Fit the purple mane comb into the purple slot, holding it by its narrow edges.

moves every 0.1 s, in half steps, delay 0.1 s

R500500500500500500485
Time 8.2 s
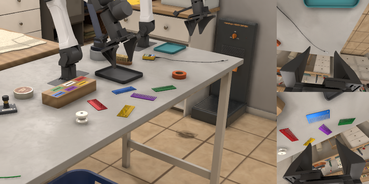C522 R494625626542588476578480560075 L577626755521593469571507570075

R509506499498492499500
R522514501495480496500
R539530495488464493500
R556548485478452486500
R568574479470442485500
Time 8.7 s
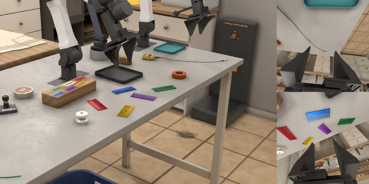C522 R496626626545586476572481567060 L577626755521593469571507570075

R575592473463436480500
R579592469457436477500
R577582468455438474500
R572558470457446473500
R564532473461454474500
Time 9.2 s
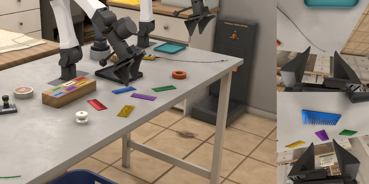C522 R503645623556580478547491588060 L577626755521593469571507570075

R555512478468464478500
R543500486477474482500
hold
hold
hold
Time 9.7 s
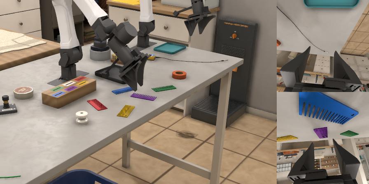C522 R509645619566571475536499593060 L577626755521593469571507570075

hold
hold
hold
R504528506507502499494
R504542500515510496500
R504554500517512496500
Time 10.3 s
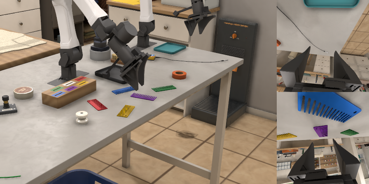C522 R510645618567570475536500593054 L577626755521593469571507570075

R503556503
R506546511511506494500
R513534514508500492500
R515524515
R514518513
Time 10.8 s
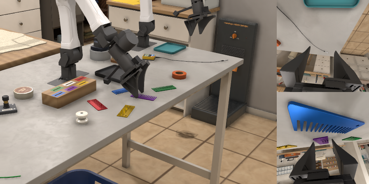C522 R510652619565572476540495592054 L577626755521593469571507570075

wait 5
R508508501503490497500
R502502494502482501500
R501500492501476503500
R504498495499470502500
R505498498500468500500
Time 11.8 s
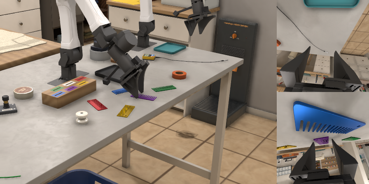C522 R510652618567572479535495594054 L577626755521593469571507570075

R504498502500468500500
R504498506503466499500
R504498506503466499500
R504496506503464499500
R504496506503462499500
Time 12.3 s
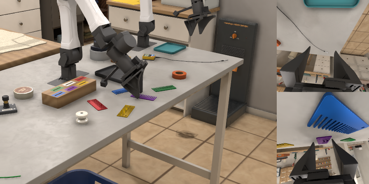C522 R510652617569571489520495598054 L577626755521593469571507570075

R504498506503460499500
R504498506503460497500
R503500508503460497500
R503500508503460497500
R503498508503460497500
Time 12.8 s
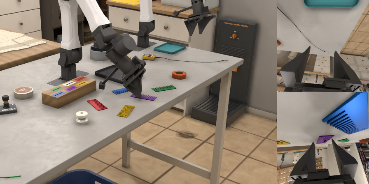C522 R510651617571570502502496600054 L577626755521593469571507570075

R505498509503460497500
R503496508503460497500
R503496508503460497500
R503496508505460498500
R503498508505460498500
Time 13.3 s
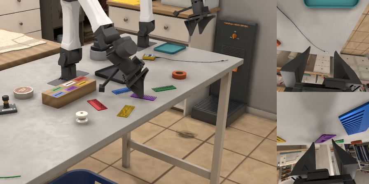C522 R511650617570570515483496598054 L577626755521593469571507570075

R501498509506462496500
R498498510506462496500
R497498512506464496500
R498498510506464496500
R501498509504464495500
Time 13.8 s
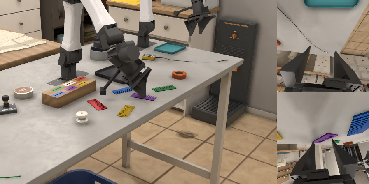C522 R512650617567569529464496593054 L577626755521593469571507570075

R499498508504464495500
R499498508504464495500
R499498508506466496500
R501498509506466496500
R501498509506466496500
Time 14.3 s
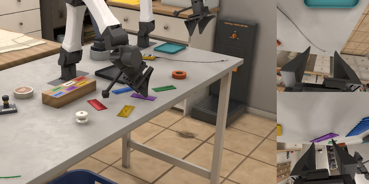C522 R512650617562568540448497585054 L577626755521593469571507570075

R498498510506466496500
R496496509506468496500
R496496509506468496500
R497498507505468498500
R496504509502466501500
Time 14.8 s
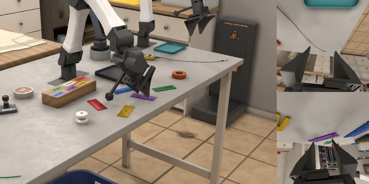C522 R513649617554567550434497575054 L577626755521593469571507570075

R493508510498462504500
R493510512498462506500
R491510511498462506500
R492510509500464504500
R492508509500464504500
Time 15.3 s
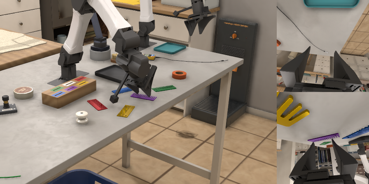C522 R513650617546568557423498564054 L577626755521593469571507570075

R490508509500466504500
R490506509500466504500
R490506509500466504500
R490506509499468506500
R491506507499472508500
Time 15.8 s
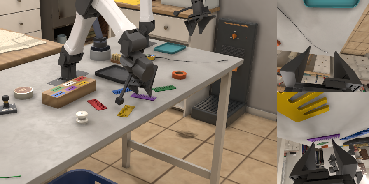C522 R513649617536568564413499549054 L577626755521593469571507570075

R491506507495474511500
R491508507494478513500
R491508505492480514500
R492510503492482514500
R493510501492482514500
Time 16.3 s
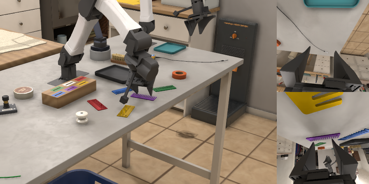C522 R513649618527571565409497540054 L577626755521593469571507570075

R494510499492484514500
R494512499491484516500
R494512499491484516500
R494512499493482517500
R494510499493484517500
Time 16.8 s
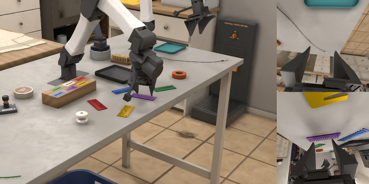C522 R514649618519575563406495534054 L577626755521593469571507570075

R494510499493484517500
R493510501493484517500
R493508501493482517500
R493510501493482517500
R494508499493484517500
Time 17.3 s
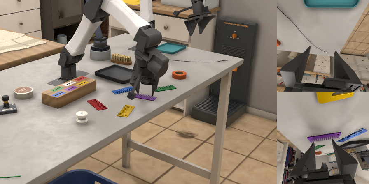C522 R514649618510579560405491528054 L577626755521593469571507570075

R491510501
hold
R489510500498492510500
hold
hold
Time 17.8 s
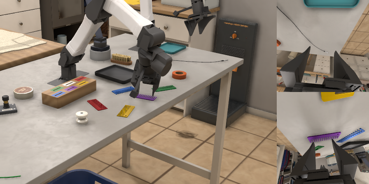C522 R514649618506581559404488525054 L577626755521593469571507570075

R496508500499492508500
R496508500496488509500
R497508501493486510500
R497508501491484511500
R497508501491484511500
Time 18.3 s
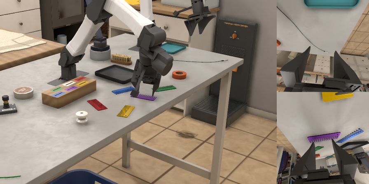C522 R514649618503582557403487523054 L577626755521593469571507570075

R496510498489484510500
R497510497489484510500
R495510496489484510500
R497508497489484510500
R498508495489484510500
